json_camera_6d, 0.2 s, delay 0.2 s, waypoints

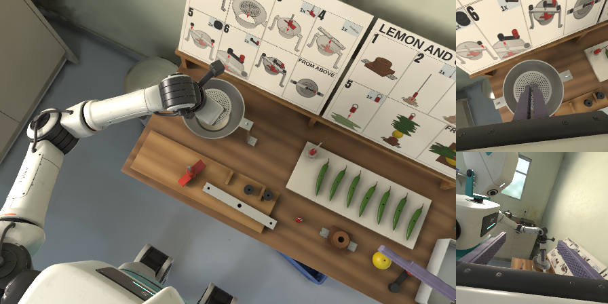R 201 209 620, -81 -56 20, 57 -82 3, 128. L -40 -121 1044, 21 -3 98, 76 63 -15, 7. Base. Camera 1915, 0 -22 -97
{"right": {"position": [0.201, 0.209, 0.620], "rotation": [-0.144, -0.135, -0.980, 0.572, -0.819, 0.029], "gripper": 0.128}, "left": {"position": [-0.040, -0.121, 1.044], "rotation": [0.611, -0.775, -0.158, 0.762, 0.631, -0.146], "gripper": 0.007}, "base": [0.000, 0.000, 0.000]}

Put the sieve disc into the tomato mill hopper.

{"right": {"position": [0.201, 0.210, 0.620], "rotation": [-0.144, -0.135, -0.980, 0.572, -0.819, 0.029], "gripper": 0.128}, "left": {"position": [-0.041, -0.110, 1.093], "rotation": [0.612, -0.775, -0.157, 0.762, 0.631, -0.146], "gripper": 0.000}, "base": [0.000, 0.000, 0.000]}
